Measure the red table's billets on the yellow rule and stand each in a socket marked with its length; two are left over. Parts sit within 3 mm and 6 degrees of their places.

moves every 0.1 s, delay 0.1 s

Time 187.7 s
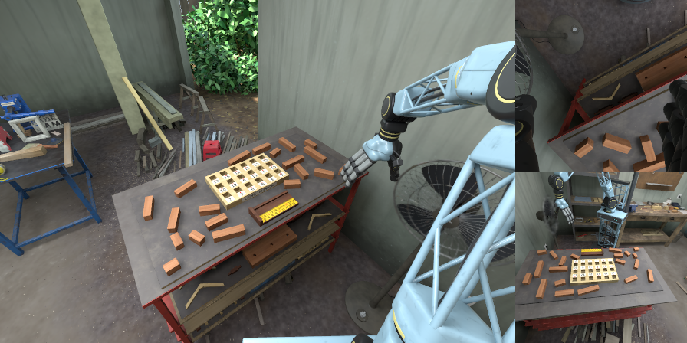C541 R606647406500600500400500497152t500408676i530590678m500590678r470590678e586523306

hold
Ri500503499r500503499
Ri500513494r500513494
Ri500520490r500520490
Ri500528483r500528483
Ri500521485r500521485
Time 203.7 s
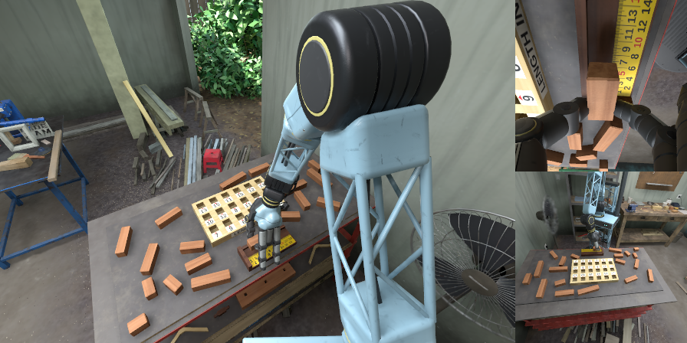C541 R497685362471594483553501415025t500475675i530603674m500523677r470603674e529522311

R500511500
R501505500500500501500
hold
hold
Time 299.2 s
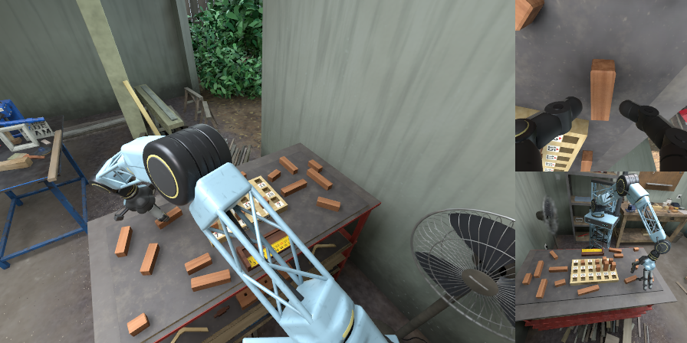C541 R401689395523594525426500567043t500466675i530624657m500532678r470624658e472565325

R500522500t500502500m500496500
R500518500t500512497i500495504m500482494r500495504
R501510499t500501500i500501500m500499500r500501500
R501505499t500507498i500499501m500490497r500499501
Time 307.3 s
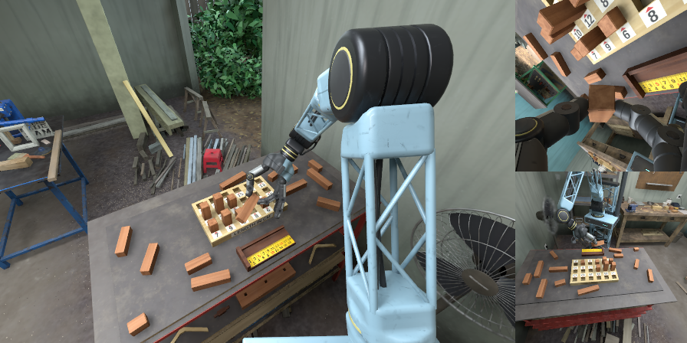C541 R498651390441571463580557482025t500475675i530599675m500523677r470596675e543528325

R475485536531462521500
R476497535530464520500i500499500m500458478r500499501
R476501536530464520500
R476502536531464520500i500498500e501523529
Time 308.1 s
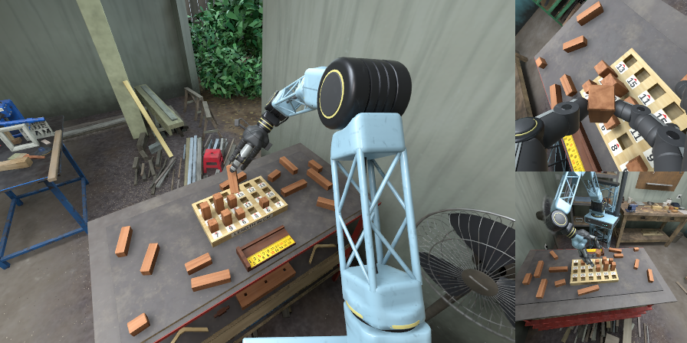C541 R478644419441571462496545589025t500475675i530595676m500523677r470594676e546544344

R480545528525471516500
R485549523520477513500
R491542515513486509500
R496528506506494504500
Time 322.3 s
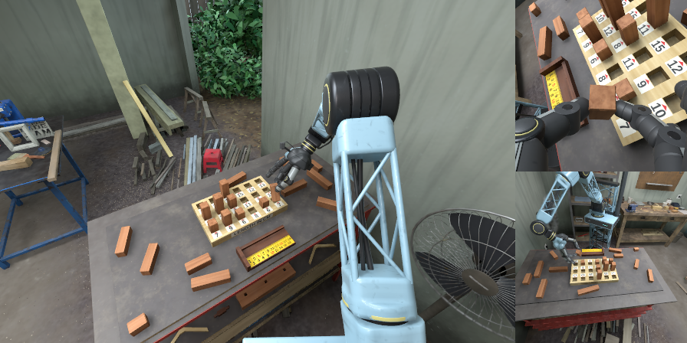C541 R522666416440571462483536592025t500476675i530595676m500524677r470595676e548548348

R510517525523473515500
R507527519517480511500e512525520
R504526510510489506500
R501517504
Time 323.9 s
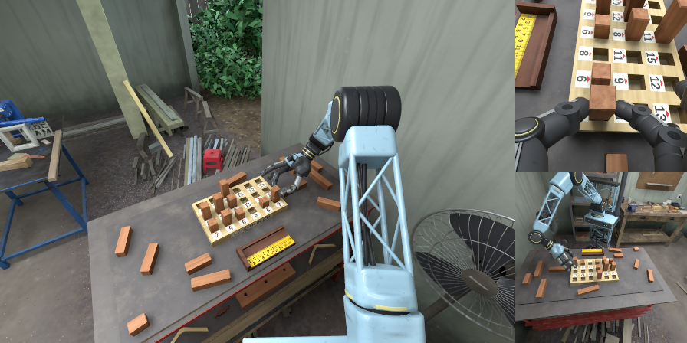C541 R524680424438571466448496585025t500476675i530595676m500524677r470595676e556559357

R500508500
R500508500
R500506500
hold
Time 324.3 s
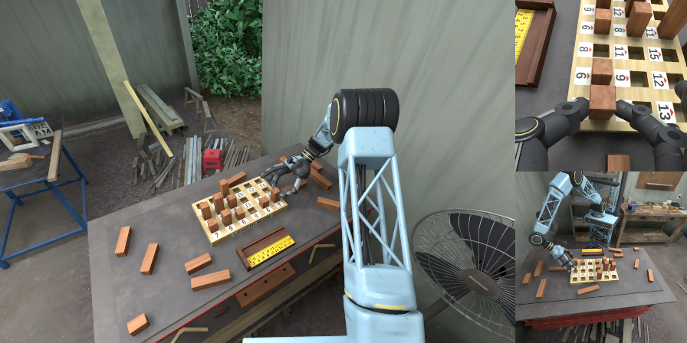C541 R524683424438571466448496585025t500476675i530595676m500524677r470595676e557560358

hold
hold
R500506500t500515495m500476491
R500511500t500499500m500499500
R500510500m500501500
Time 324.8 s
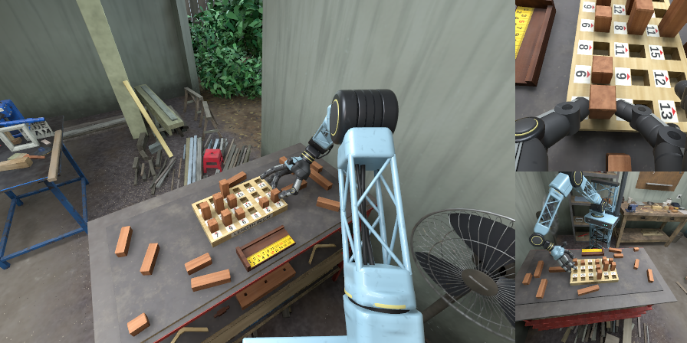C541 R524685424438571466448496585026t500475675i530595676m500524678r470595676e557561359

hold
Rt500500499
R500499500t500499500m500500499
R500492500t500495500i500502499m500504500r500502499
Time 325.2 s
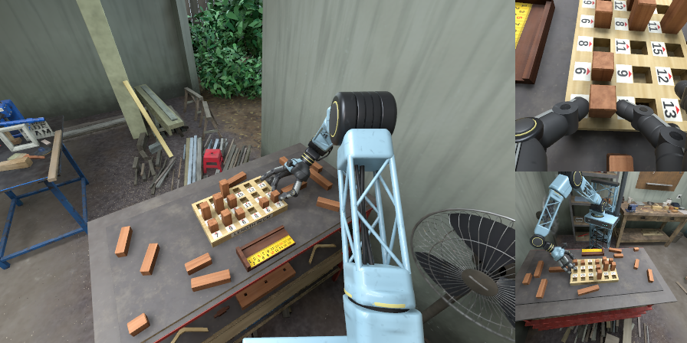C541 R524687424438571466448496585030t500473675i530595676m500527678r470595676e557562360

R500483500t500489500i500514492m500509500r500515492
R501474502502499500500t500489500i500520489m500509500r500517491
R503471507506496500500t500493500i500518489m500505500r500516490e496485489
R508479523518487499500i500513491r500515489
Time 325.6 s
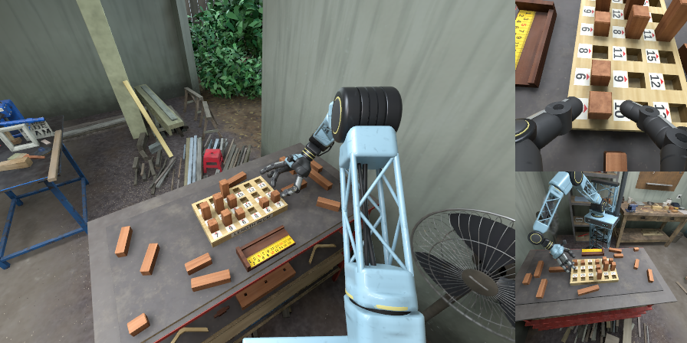C541 R525679425439572467447494585048t500464675i530611668m500535678r470609669e557559357

R513489541531478498500i500511492r500513490
R519497554539470496500t500500501
R522499560542466494500i500505496r500505496
R521499562542462490500
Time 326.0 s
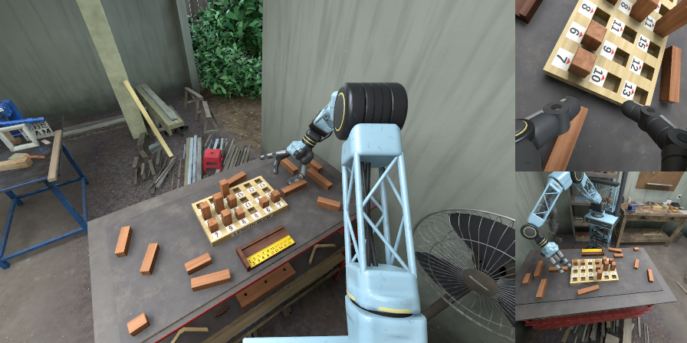C541 R531675442450585482423465553050t500462676i530623658m500535678r470623658e557556355

R522499563541461486500e498503502
R522500564539460483500e495505504
R522503564537459480500
R519514556531464480500
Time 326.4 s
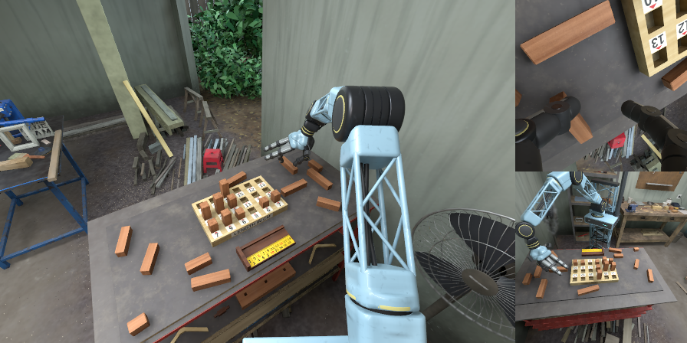C541 R540675469469594510406471483049t500463676i530624657m500535678r470624657e558559357

R515526543523472482500
R509528525514484489500
R503521511507494495500
R501511502
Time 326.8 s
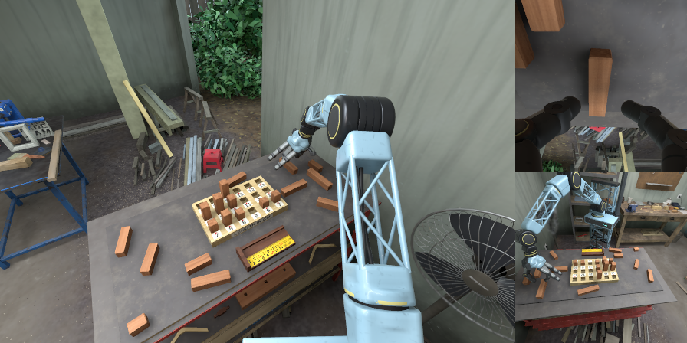C541 R545684484481594527416498447049t500463676i530624657m500535678r470624657e558566361

hold
hold
hold
hold
hold
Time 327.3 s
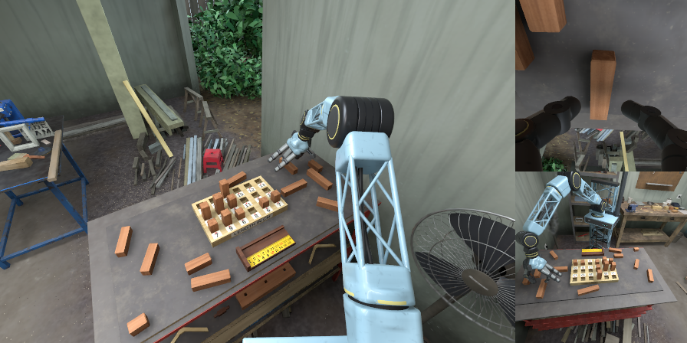C541 R545686485482594529415500447049t500463676i530624657m500535678r470624657e558566362

R500501499
hold
hold
R501500500
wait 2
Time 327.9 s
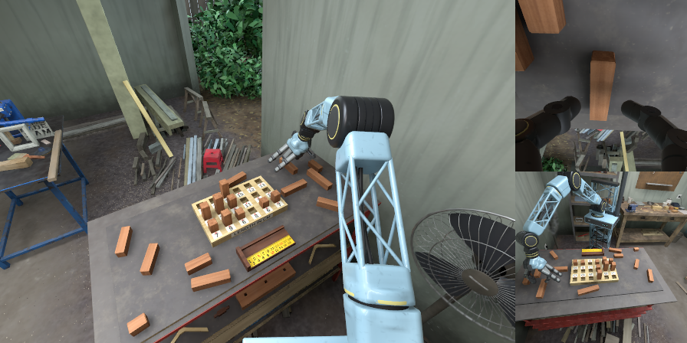C541 R545686485482594529415500447049t500463676i530624657m500535678r470624657e558566362

R500505500t500504500m500498501
R501510499500501500500t500507500m500495501
R501518499t500510499m500491500
R501522500t500511500m500489500
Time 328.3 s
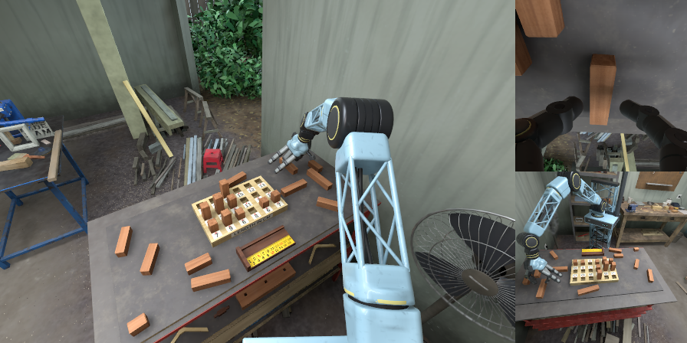C541 R546689484482594529415500448042t500467676i530624657m500532678r470624657e558567363

R500521500t500505500m500494500
R500515500t500505500m500495500
R500507499t500505498m500492497r500499501
Rt500516494i500497503m500475490r500494505
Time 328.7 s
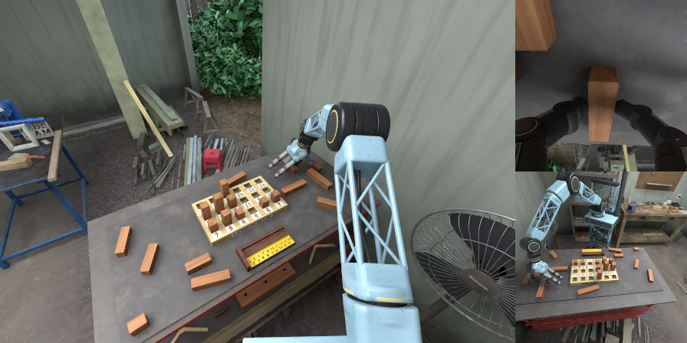C541 R546697485482594529415500448029t500473676i530624657m500525679r470624657e559571365

Rt500526489i500493506m500462481r500493506
Rt500527488i500492506m500460480r500492506
Rt500528488i500492506m500459479r500492506
Ri500492506m500458479r500492506
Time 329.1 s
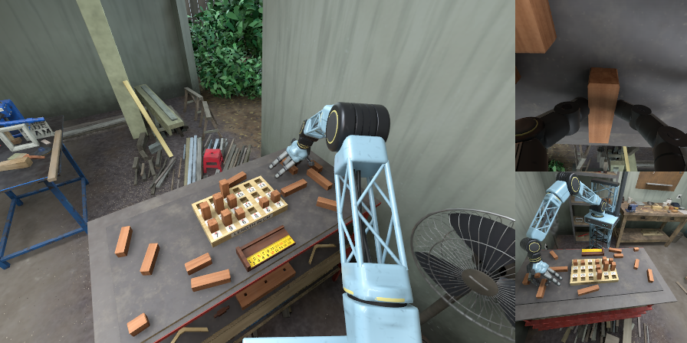C541 R546697484482594529415500448025t500475675i530617663m500524677r470616664e559571365

R500498500t500528488i500492505m500458478r500492505
R500493500500501500500i500492505r500492505
R499483498500503500500t500527488i500492505r500492505
R497462489497512503500i500492505m500458479r500492505e488474485
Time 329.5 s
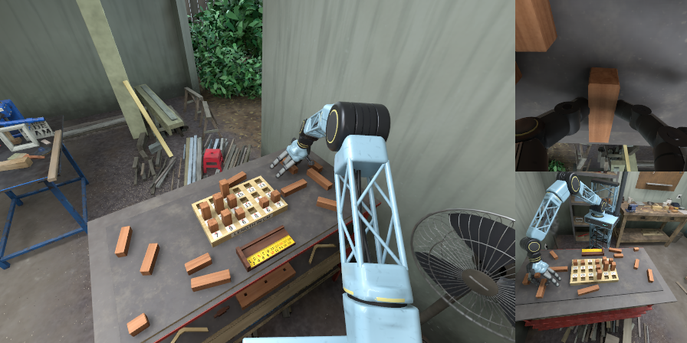C541 R546695484482594529414500448025t500476675i530607670m500524677r470607670e559571365

R494444479494522507500i500492505r500492504e483461475
R489440470490533511500e478457470
R487449463487540513500r500496502
R486466460486544513500r500496502
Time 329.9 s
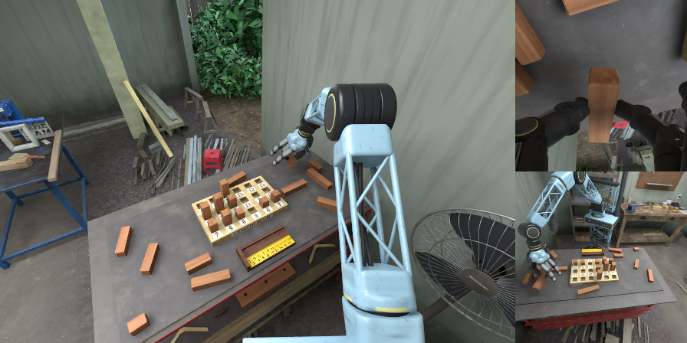C541 R543675475481595526403486482025t500476675i530599675m500524677r470598675e553557356

R487481459485545512500
R486493459485546512500
R486499460484546511500
R486500459484546510500e475486482
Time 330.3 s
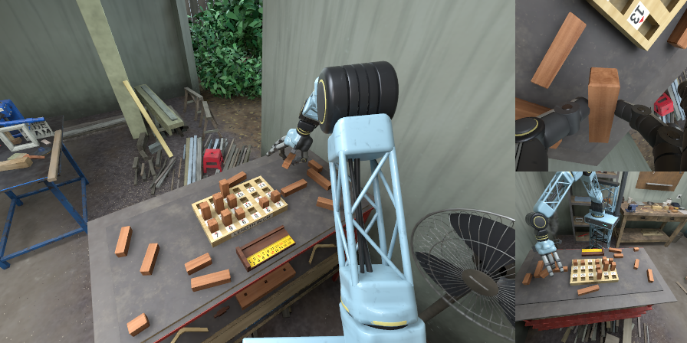C541 R537668458480596520416473548025t500476675i530599675m500524677r470595676e544545345

R487500459484545509500e474487482
R487500460485544508500
R488499461485543507500
R488500461484543506500
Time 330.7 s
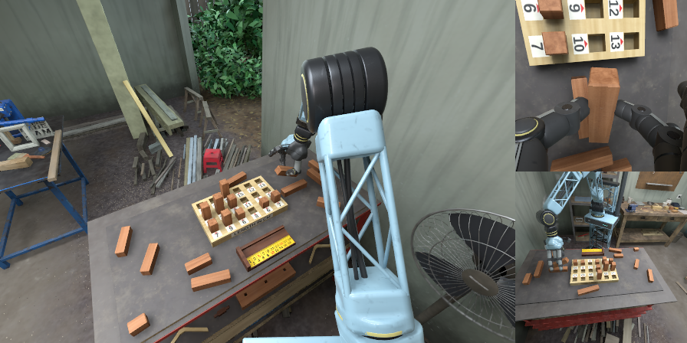C541 R532668441478597512466480592025t500476675i530599675m500524677r470595677e534539337

R487500461484544505500
R486500461484544504500e478492482
R487499461484544504500e478492482
R487500462484543503500
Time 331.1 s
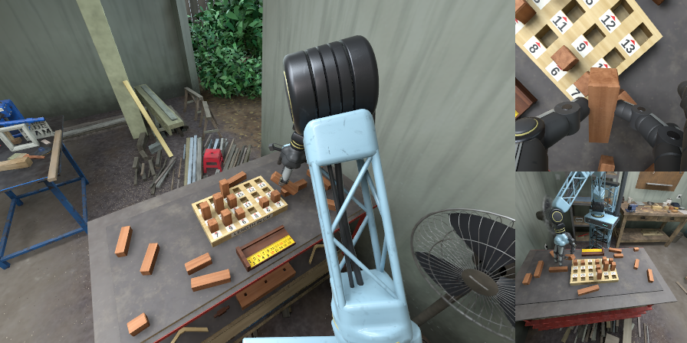C541 R527668425477597505529502596025t500476675i530599675m500524677r470595677e526534329

R488500462483543502500
R488500462483542502500
R488500463484542501500
R488500463484542500500e482495482
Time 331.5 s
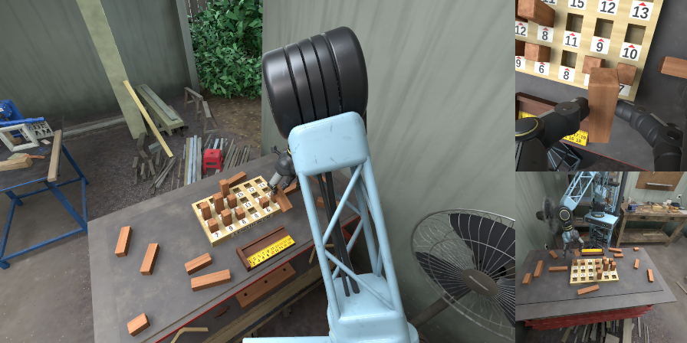C541 R522668409474597498578522559025t500476675i530599675m500524677r470595677e519531321

R487500463483542499500e481496482
R487500463483541498500e482497482
R488500462483541498500e484497482
R488501462483541497500
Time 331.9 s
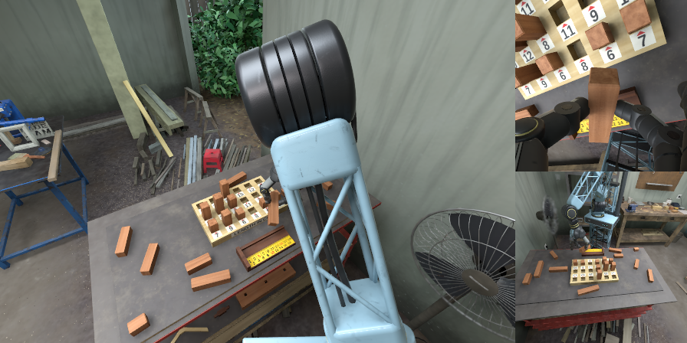C541 R517668393473596492596527498025t500476675i530599675m500524677r470595677e512528313

R487504462482541496500
R488507463482541495500
R488521464482541495500
R489536465483539495500e470517506
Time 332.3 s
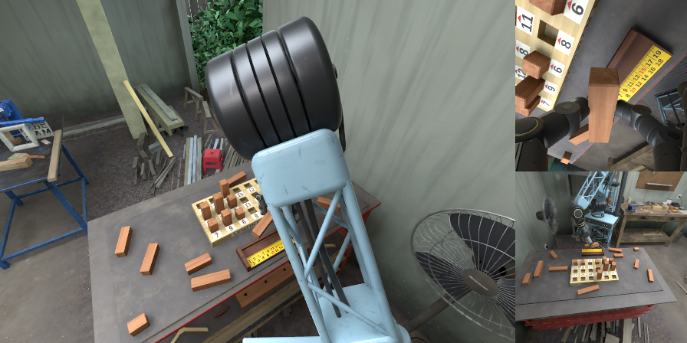C541 R512670378472595485578514439025t500476675i530599675m500524677r470595677e506527306

R492549476488527496500
R496550488494513497500
R500538497498504499500
R501522499499501500500
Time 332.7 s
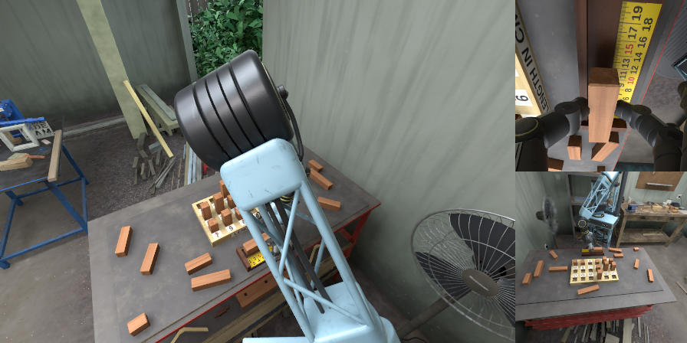C541 R509689369471594481554499416025t500476675i530599675m500524677r470595677e495536312

R501509499
hold
hold
hold
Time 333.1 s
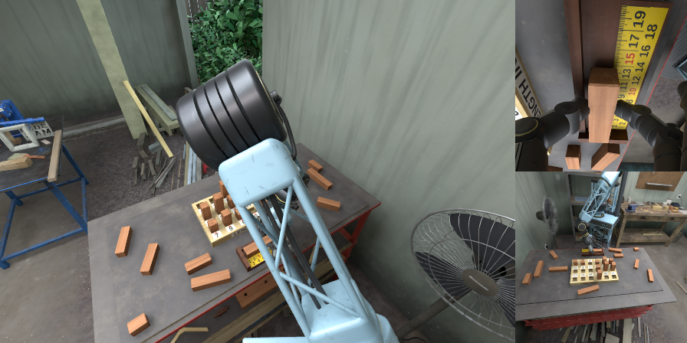C541 R509693369471594481554499416025t500476675i530599675m500524677r470595677e494540316

hold
R495500501t500522491m500466484
R492500501499500501500t500508498m500486496
R493500501t500499500m500500501
Rm500501500
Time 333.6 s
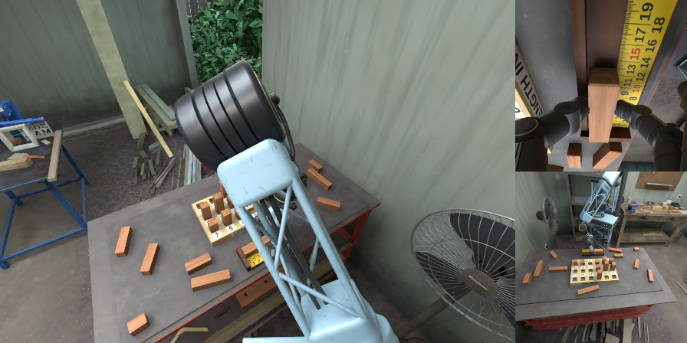C541 R507693369470593480554499416027t500475675i530599675m500525678r470595677e493540316

Rt500499500
Rm500500499
R503500502498500504500t500498499m500501499
R507501504496500508500t500496499m500503499e509509522
R514502507492501515500t500496500e510523539
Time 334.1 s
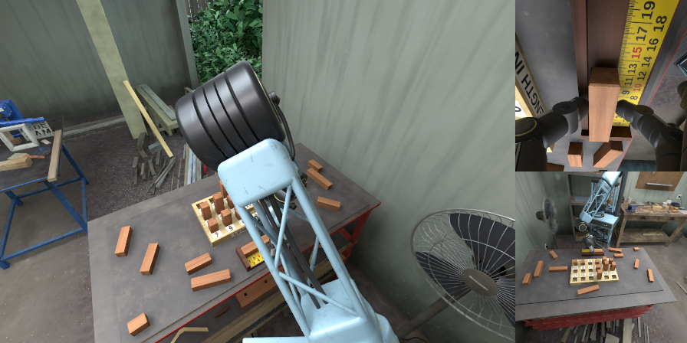C541 R507693369469593479554499416031t500473675i530599675m500527678r470595677e494540318

R518502509488501520500m500502500e509539553
R518503510488501521500i500513492r500515492e515541555
R514502508491500517500t500498501i500519488m500500501r500522487e524528544
R509500503494500511500i500519487r500522486e523514528
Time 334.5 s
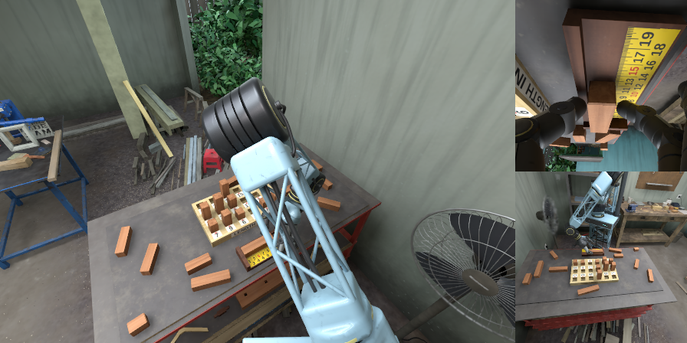C541 R512694372448579467553499415037t500470675i530601674m500529677r470598675e498552335

R504500501i500512491r500515489
R501500500499500502500i500508493r500510492
Ri500506495
Rm500501500
